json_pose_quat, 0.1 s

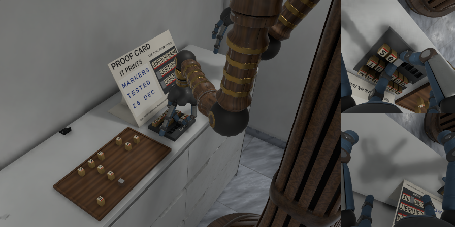R 568 -351 1121, 0 0 -100, 0 100 0, 195, tips 0 -110 179, 109 0 179, 0 109 179, -109 0 179. L 473 66 932, -1 5 -100, -98 -21 0, 17, tips 0 19 178, 136 0 165, 0 -18 178, -137 0 165. Camera -300 833 1826, 58 -53 -62, -67 -74 1
{"right": {"position": [0.568, -0.351, 1.121], "rotation": [0.001, 0.000, -1.000, 0.001], "gripper": 0.195, "thumb": [0.000, -0.110, 0.179], "index": [0.109, 0.000, 0.179], "middle": [0.000, 0.109, 0.179], "ring": [-0.109, 0.000, 0.179]}, "left": {"position": [0.473, 0.066, 0.932], "rotation": [0.017, -0.776, 0.630, 0.017], "gripper": 0.017, "thumb": [0.000, 0.019, 0.178], "index": [0.136, 0.000, 0.165], "middle": [0.000, -0.018, 0.178], "ring": [-0.137, 0.000, 0.165]}}

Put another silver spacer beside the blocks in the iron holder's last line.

{"right": {"position": [0.568, -0.351, 1.122]}, "left": {"position": [0.472, 0.067, 0.929], "rotation": [0.017, -0.776, 0.630, 0.019], "gripper": 0.026, "thumb": [0.000, 0.023, 0.179], "index": [0.137, 0.000, 0.164], "middle": [0.000, -0.022, 0.179]}}
